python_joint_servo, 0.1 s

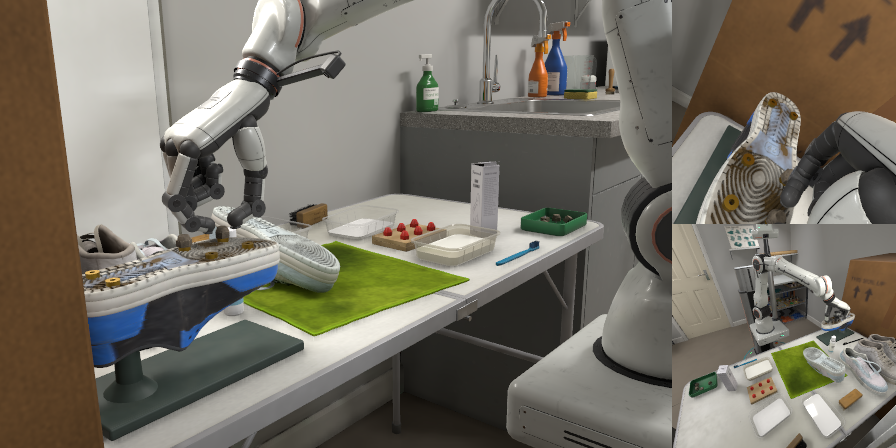R joints -25 9 100 22 65 -93, 501 354 862, -1 2 -100, 13 99 2, 8, tips 25 45 155, 25 86 157, 9 63 93, -14 60 81, -32 58 74. Torso joints 282. Base. Camera -164 844 1072, 66 -71 -24, -73 -68 -3
arm.servo_j([-0.443, 0.153, 1.747, 0.381, 1.136, -1.623])
arm.gripper.move(0.008)
arm.move_thumb(0.025, 0.045, 0.155)
arm.move_index(0.025, 0.086, 0.157)
arm.move_middle(0.009, 0.063, 0.093)
arm.move_ring(-0.014, 0.060, 0.081)
arm.move_little(-0.032, 0.058, 0.074)
torso.move(0.282)
base.move(0.000, 0.000, 0.000)

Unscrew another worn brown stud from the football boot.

arm.servo_j([-0.489, 0.047, 1.872, 0.370, 0.874, -1.230])
arm.gripper.move(0.009)
arm.move_thumb(0.025, 0.044, 0.155)
arm.move_index(0.025, 0.088, 0.157)
arm.move_middle(0.009, 0.062, 0.102)
arm.move_ring(-0.014, 0.059, 0.088)
arm.move_little(-0.031, 0.056, 0.079)
